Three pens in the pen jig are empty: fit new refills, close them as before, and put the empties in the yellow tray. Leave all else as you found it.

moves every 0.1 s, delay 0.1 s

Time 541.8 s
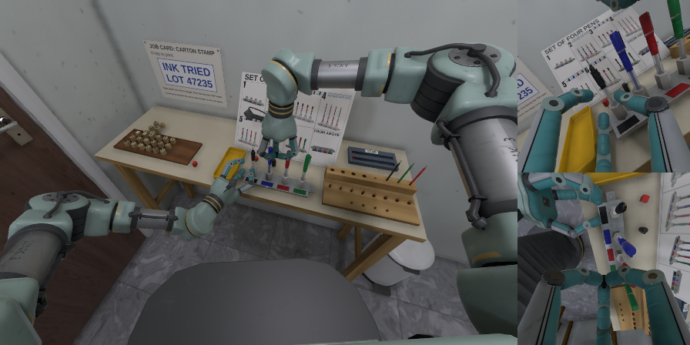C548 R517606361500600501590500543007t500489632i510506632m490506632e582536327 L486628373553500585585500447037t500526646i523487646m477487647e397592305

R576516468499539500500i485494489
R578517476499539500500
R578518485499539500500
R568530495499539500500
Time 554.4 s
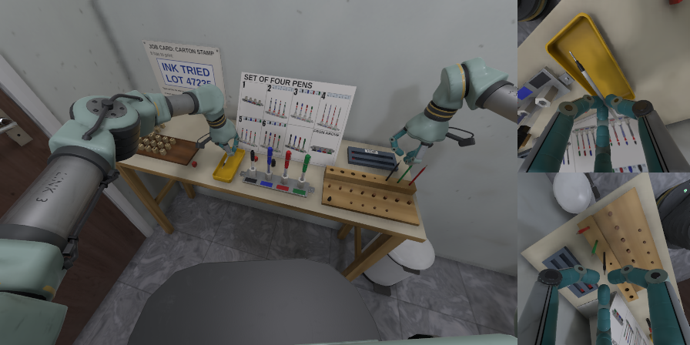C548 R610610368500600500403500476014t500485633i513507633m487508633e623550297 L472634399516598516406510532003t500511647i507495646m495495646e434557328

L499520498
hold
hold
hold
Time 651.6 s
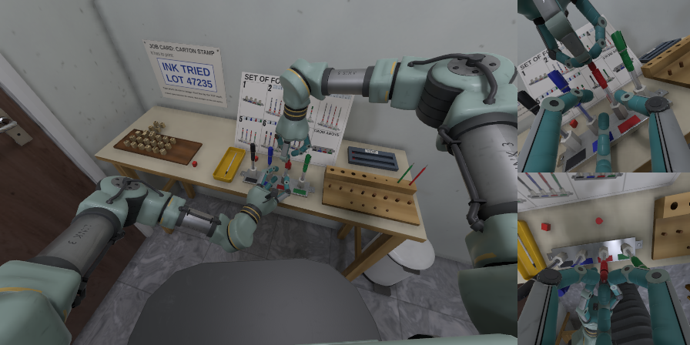C548 R522613373500600500537500407014t500485632i513508632m488508632e576539329 L514628364553500585585500447037t500526646i523487647m477487646e422593316

R500499499500583500500
R500499499500583500500
R500499498500583500500
R500499498500583500500
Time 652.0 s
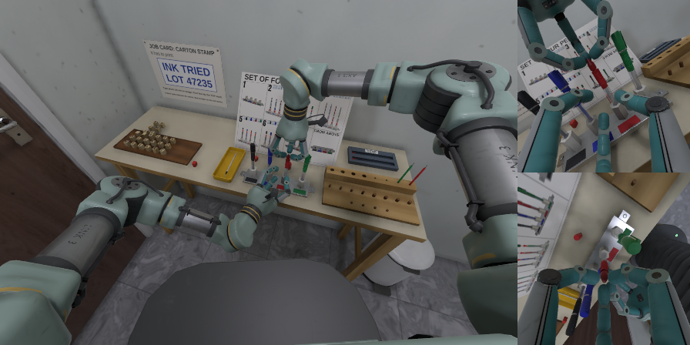C548 R522613373500600500451500413014t500485632i513508632m488508632e576542329 L514628364553500585585500447037t500526646i523487647m477487646e422593316

R499498499501583500500
R499499499501583500500
R499499499500583500500
R500498499500583501500
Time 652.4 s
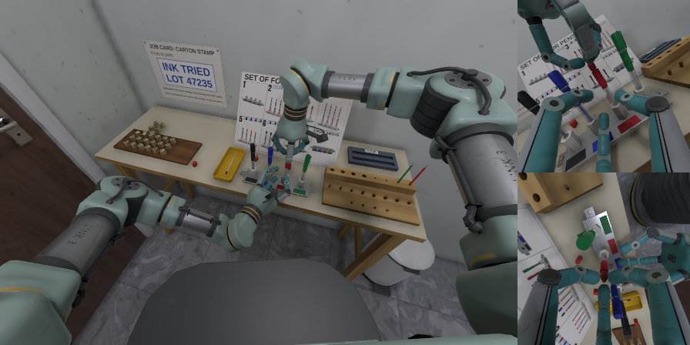C548 R522613373500600500401500484014t500485632i513508632m488508632e577545329 L514628364553500585585500447037t500526646i523487647m477487646e422593316

R500501498500572500500
R500506498500552500500
R500508498500530500500
R500507499
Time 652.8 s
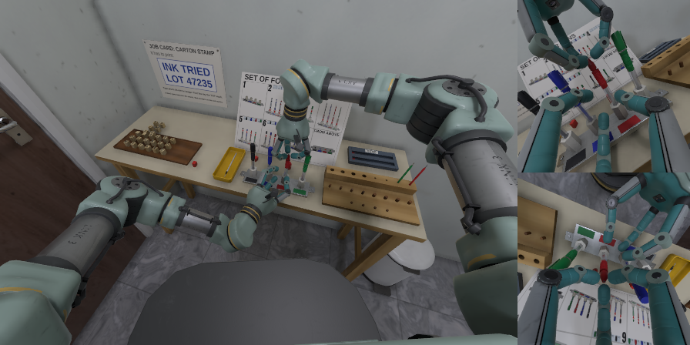C548 R522614373500600500416500554014t500485632i513508632m488508632e577549330 L514628364553500585585500447037t500526646i523487647m477487646e422593316

hold
hold
hold
hold
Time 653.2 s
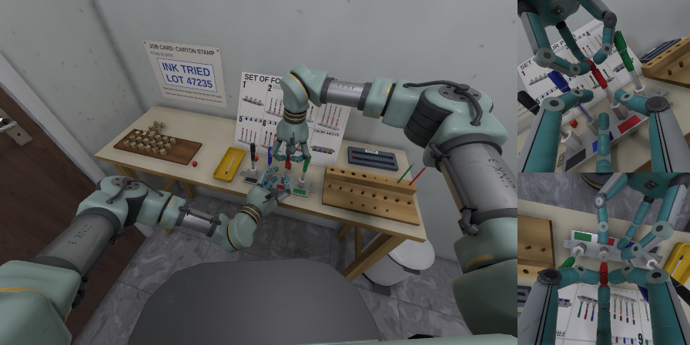C548 R522616373500600500420500560014t500485632i513508632m488508632e577550330 L514628364553500585585500447037t500526646i523487647m477487646e422593316

Rt500504500i496498500m504497500
hold
Rt500504500i496498500
Rt500501499i498499498m502499498
Rt500505496i492495494m508496494
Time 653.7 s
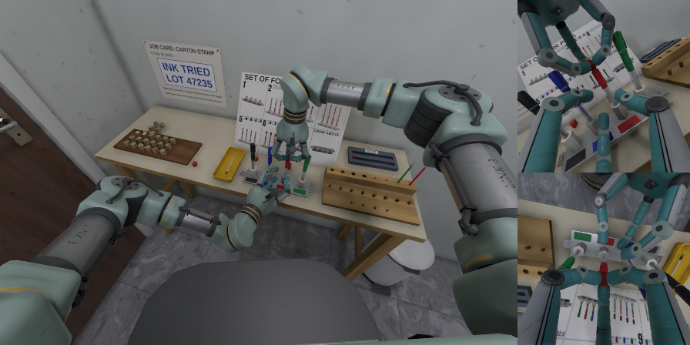C548 R522615373500600500420500560008t500488633i511506633m490506633e577550330 L514628364553500585585500447037t500526646i523487647m477487646e422593316

Rt500509493i487492489m513492489
R499498498500498500500t500511493i486492488m514492488
R499495498500495500500t500510493
R499494498501481500500
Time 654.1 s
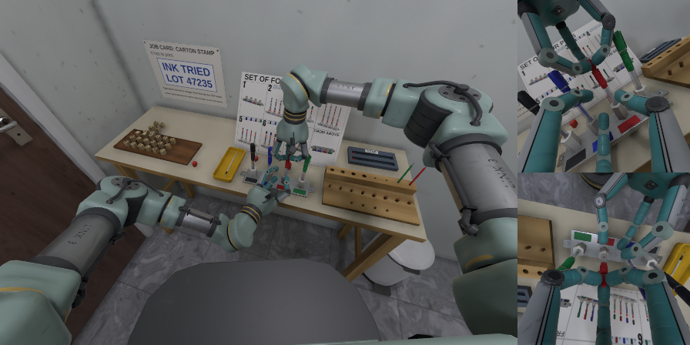C548 R522615373500600500419500559007t500489632i510506632m491506632e577549330 L514628364553500585585500447037t500526646i523487647m477487646e422593316

R500494499501459500500
R500496499500440500500
R500497499500428500500
R499498499500424500500
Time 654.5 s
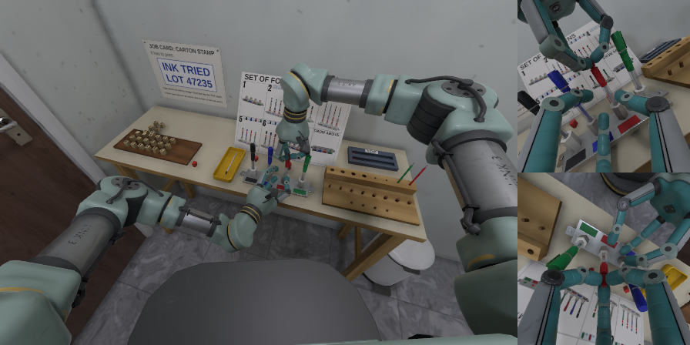C548 R522615373500600500401500511007t500489632i510506632m491506632e577547329 L514628364553500585585500447037t500526646i523487647m477487646e422593316

R500498499500422500500
R500498499500422499500
R500498498500422499500
R500498498500422500500
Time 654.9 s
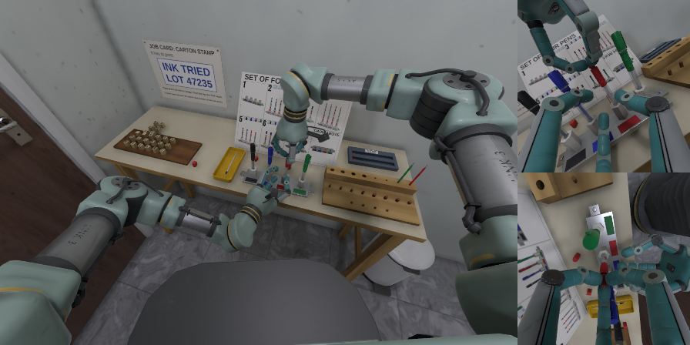C548 R522614373500600500426500433007t500489632i510506632m491506632e576543329 L514628364553500585585500447037t500526646i523487647m477487646e422593316

R500498499500421500500
R500498499500421500500
R500498499500421500500
R500498499500422500500
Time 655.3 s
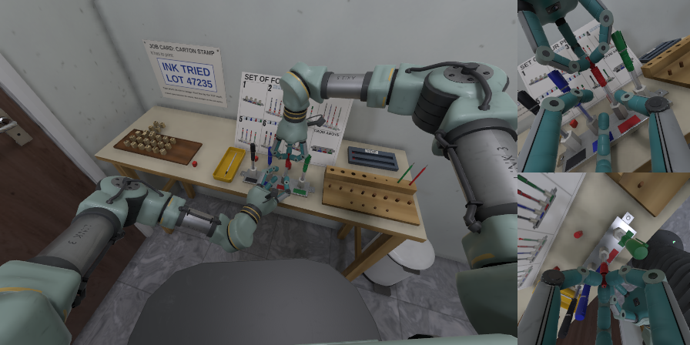C548 R522614373500600500501500400007t500489632i510506632m491506632e575541329 L514628364553500585585500447037t500526646i523487647m477487646e422593316

R500498499500422500500
R500499498500422500500
R500499499501421500500
R500499499500421500500
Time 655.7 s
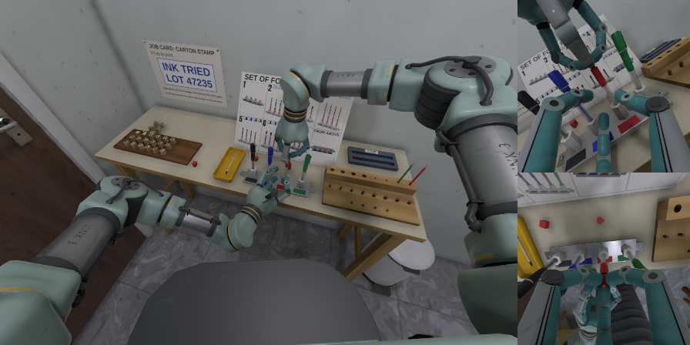C548 R522614373500600500575500434007t500489632i510506632m491506632e575538329 L514628364553500585585500447037t500526646i523487647m477487646e422593316

R500499499500421500500
R500499499500421500500
R500499498500421500500
R499498498500422500500
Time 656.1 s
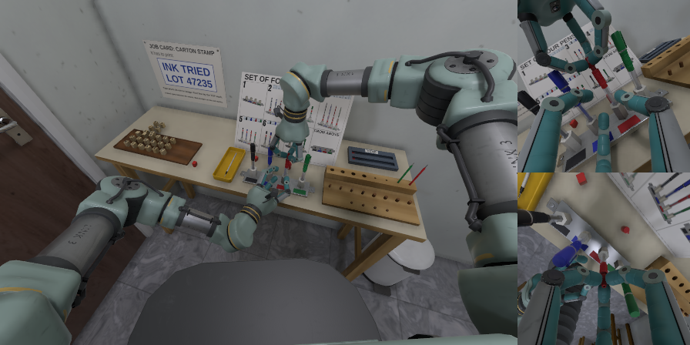C548 R522615373500600500599500514007t500489632i511505632m491506632e574537329 L514628364553500585585500447037t500526646i523487647m477487646e422593316

R499498498500422500500
R499498499500432500500
R500498499500451500500
R500495499500471500500
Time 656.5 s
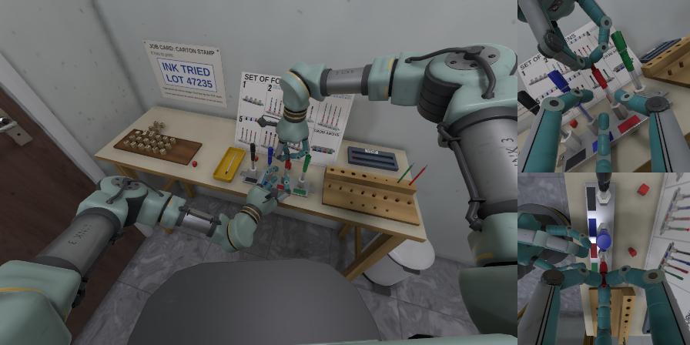C548 R522614373500600500563500577007t500489632i511505632m491506632e574535329 L514628364553500585585500447037t500526646i523487647m477487646e422593316

R500487498500486500500i485494489m513490488
R500480498
R500476498
R500479498
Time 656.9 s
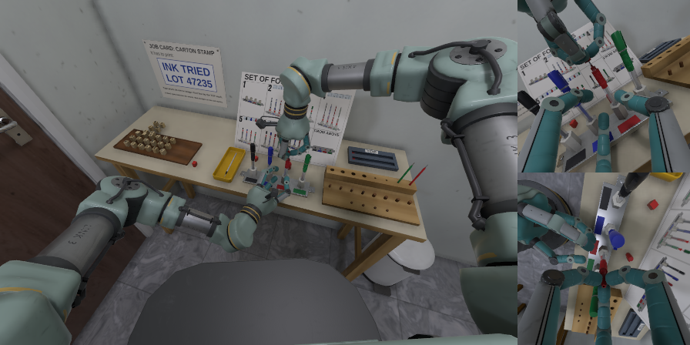C548 R522610373500600500553500585007t500489632i510506632m491506632e574532328 L514628364553500585585500447037t500526646i523487647m477487646e422593316

R500486498
R500492499
hold
hold
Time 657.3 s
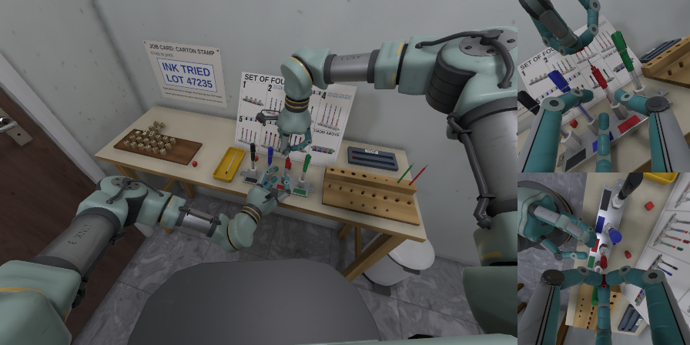C548 R522607373500600500553500585007t500489632i510506632m491506632e574530328 L514628364553500585585500447037t500526646i523487647m477487646e422593316

hold
R511498504500513500500
R525500509500527500500
R541507516500543500500
R550516519500552500500
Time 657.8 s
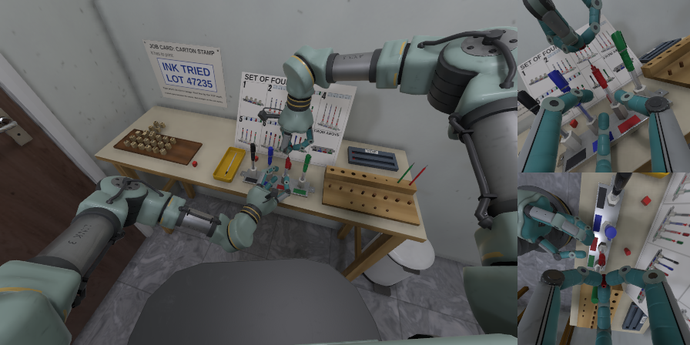C548 R526607375500600500566500575007t500489632i510506632m491506632e577531327 L514628364553500585585500447037t500526646i523487647m477487646e422593316

R553527521500558500500
R551535520501560500500
R542545516501561500500
R533554512501559499500
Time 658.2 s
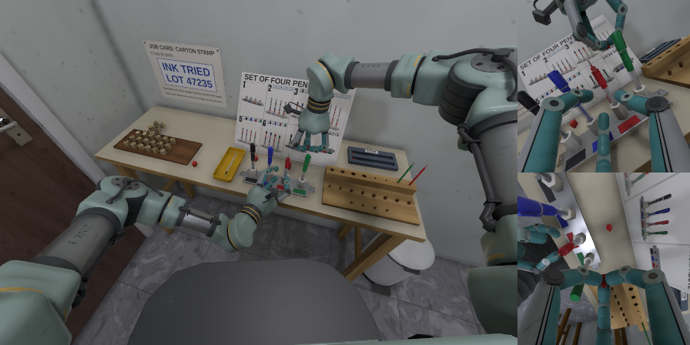C548 R542615381500600500597500523007t500489632i510506632m491506632e584539326 L514628364553500585585500447037t500526646i523487647m477487646e422593316

R520563507500547500500
R511567503500532499500
R504562500500517500500
R501551499501508500500
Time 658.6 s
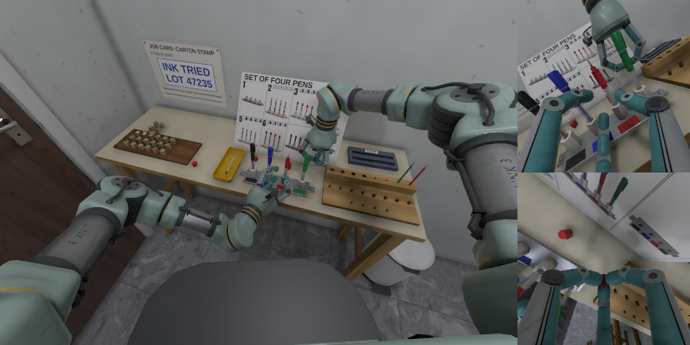C548 R548635384500600499597500475007t500489632i510506632m491506632e583553328 L514628364553500585585500447037t500526646i523487647m477487646e422593316

R500536498501503500500
R499524498
R499513499
hold
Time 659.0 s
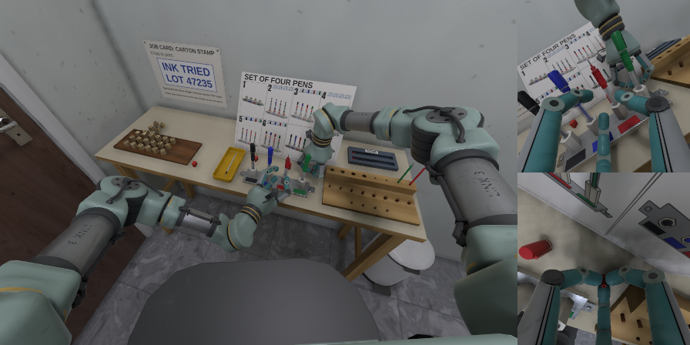C548 R549647384500600500595500470007t500489632i510506632m491506632e582560328 L514628364553500585585500447037t500526646i523487647m477487646e422593316

hold
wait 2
Rt500505497i492497495m507494495
Rt500500501i499500500m501500500
Rt500498500i501501500m499501500
